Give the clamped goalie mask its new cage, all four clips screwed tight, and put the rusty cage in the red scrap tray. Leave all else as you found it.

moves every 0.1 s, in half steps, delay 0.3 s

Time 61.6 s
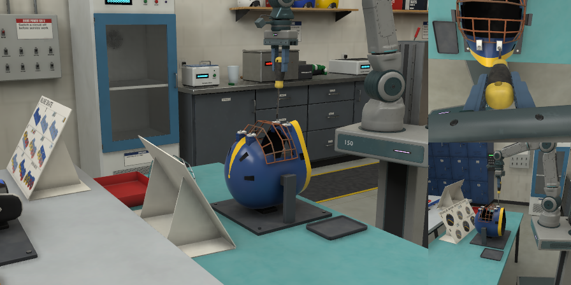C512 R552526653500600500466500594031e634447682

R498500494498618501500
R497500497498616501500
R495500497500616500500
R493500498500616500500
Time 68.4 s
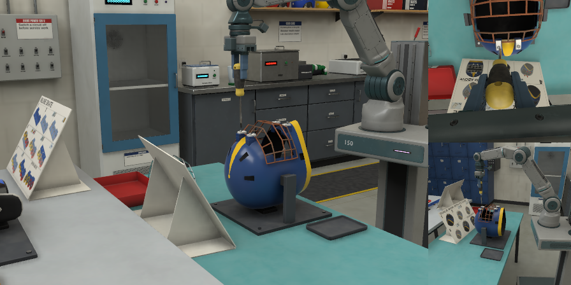C512 R518530633500600500551500414031e603464657

R498508507
R498510507
R498510501
R500510500
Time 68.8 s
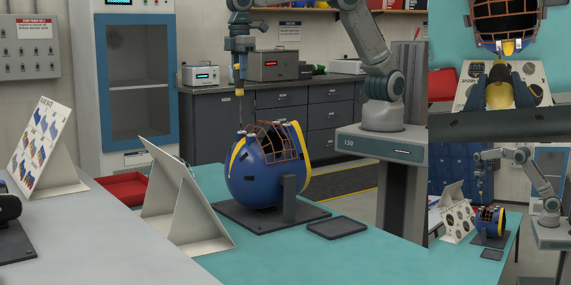C512 R518530634500600500550500413031e603464657

R502512499500494500500
R502508499500456500500
R503504497501416502500
R503504497503398500500
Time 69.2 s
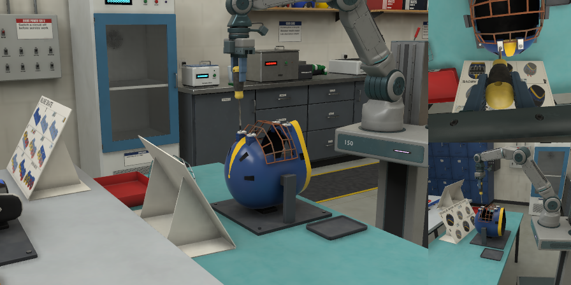C512 R517533634500600500551500414031e603464657

R503504497502394499500
R502504499502392499500
R503504500502392499500e494496524
R504504502503392500500
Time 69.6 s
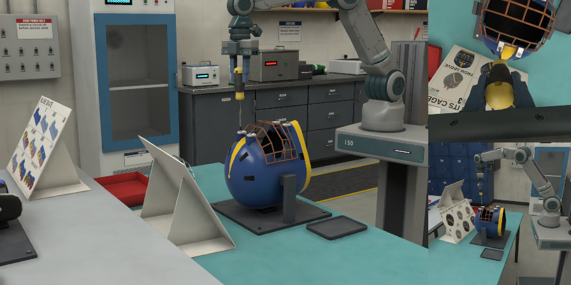C512 R518533633499600500590500456031e602464660

R504504502500400500500
R503504503500436500500
hold
R498504501503496500500
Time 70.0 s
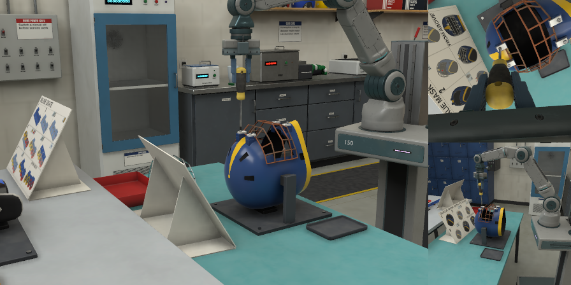C512 R519533633500600499595500533031e601462664

hold
hold
R501504504501452502500
R504504505503404500500
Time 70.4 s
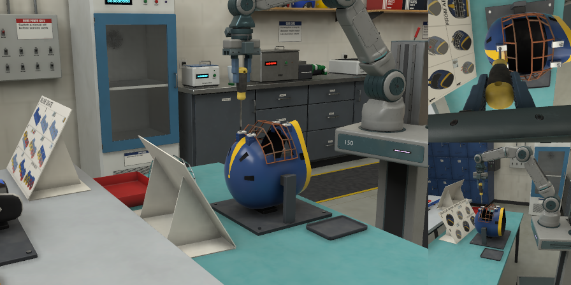C512 R519533633500600499587500550031e601462665

R504504505503384500500
R502504506503382500500
R501504507503382500500
R499504508503382500500
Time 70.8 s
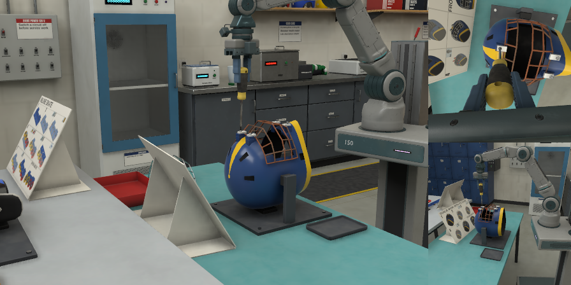C512 R520533633500600499548501588031e601462667

R498504507503382500500
R496504508503382500500e488504526
R496504508503380500500
R495504507503380500500
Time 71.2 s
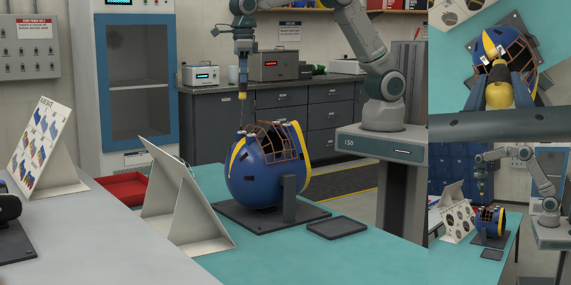C512 R520533634500600499474501597031e600462671

R494504505503382500500
R494504505503382500500
R493506504503382500500
R493506504503382500500
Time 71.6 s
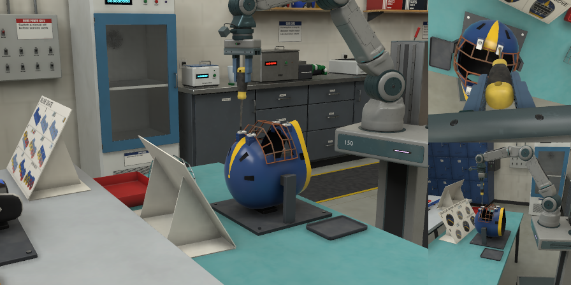C512 R520533635500600500410500543031e598463676

R493506501503382500500
R493506501503382500500
R492506499503382500500e479514525
R493506498502382499500
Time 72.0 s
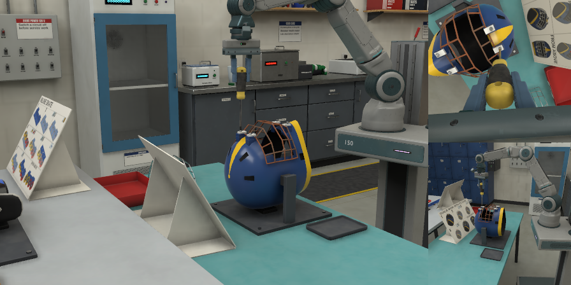C512 R519533636500600500414500450031e595464680

R493506498502382499500
R496504498501390502500
R499498498501428502500
R498490501501480502500
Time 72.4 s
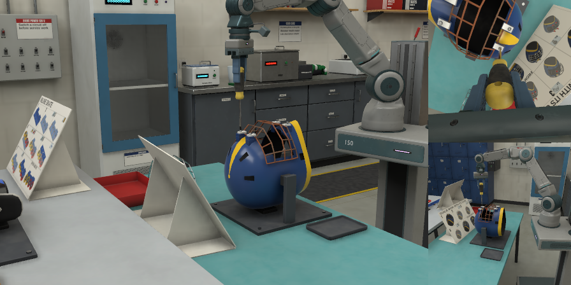C512 R518533635501600500482500402031e590467684

R498488504501542502500
R501492504500590503500
R505498503498612501500
R505500503500616500500
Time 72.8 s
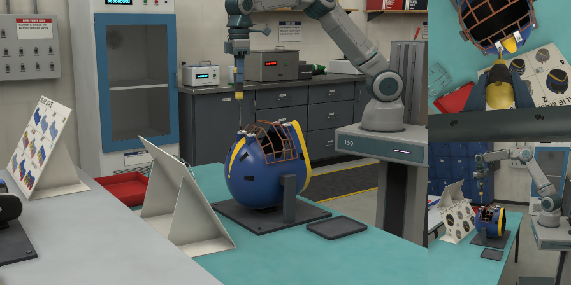C512 R517532635500600500500500400031e590467685

R505498503500616500500
R504498502498616501500
R507498502498616501500
R507500502498616501500
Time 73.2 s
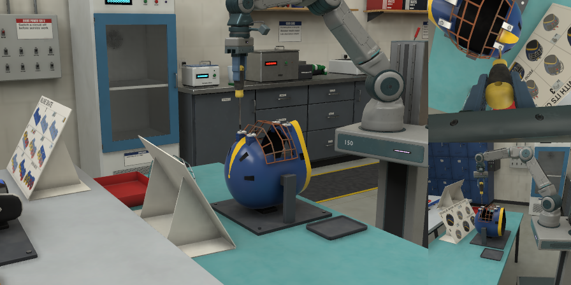C512 R518532636500600501426500433031e594465681

R506500498498616501500
R505500496500616500500
R505500496499616498500
R505500496498616501500e508498488
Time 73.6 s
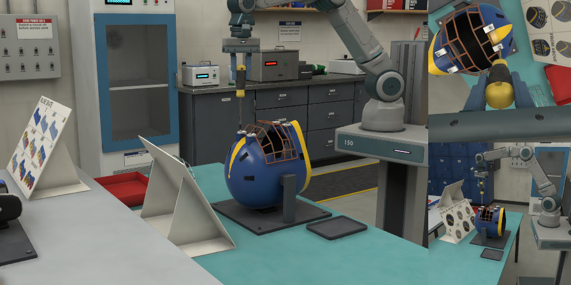C512 R519532636500600500400500502031e598462677

R505498496498616501500
R503498495498616501500
R499498493500616500500
R499500493500616500500
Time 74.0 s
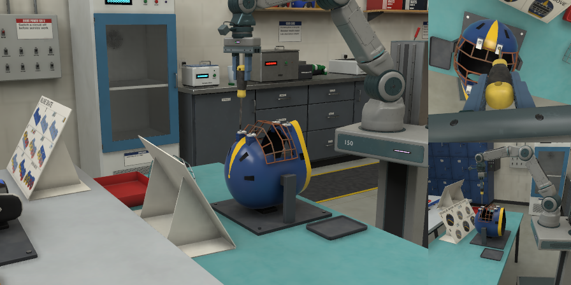C512 R520532635500600500444500583031e599462673

R498500494498616501500
R497500497498616501500
R497498497498616501500
R495500497498616501500
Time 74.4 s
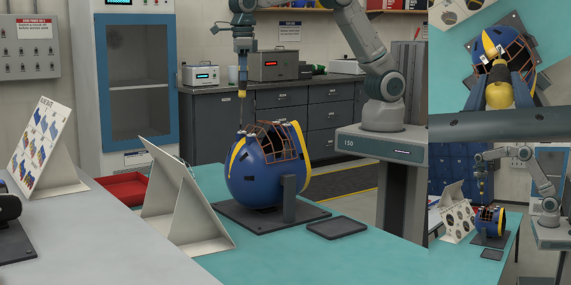C512 R520532634500600500526500596031e601462669

R495500497498616501500
R494500499500608500500
R497498500500570500500
hold
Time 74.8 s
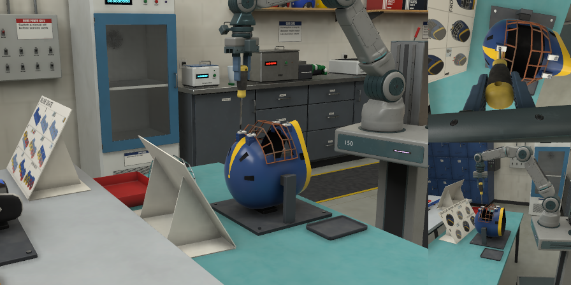C512 R519532633500600500590500543031e602463664

R500500500
R500500500500500500500
hold
R500500500
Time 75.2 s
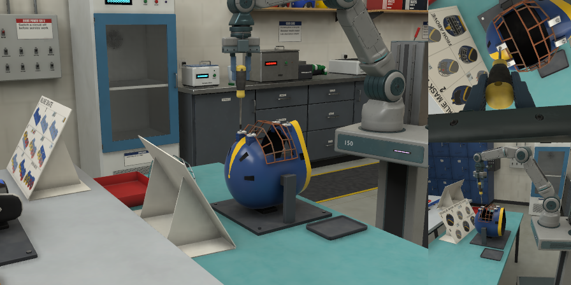C512 R519531633500600500599500514031e602463662

R500502500
R500504500
R502510499
R502514499500492500500
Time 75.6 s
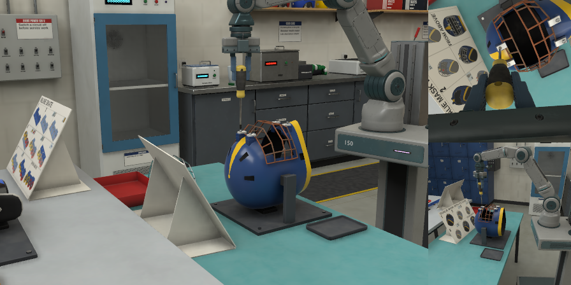C512 R519532633500600500599500514031e602463662

R503510500500454500500
R503508500500410500500
R504508502502388499500
R504508502502384499500
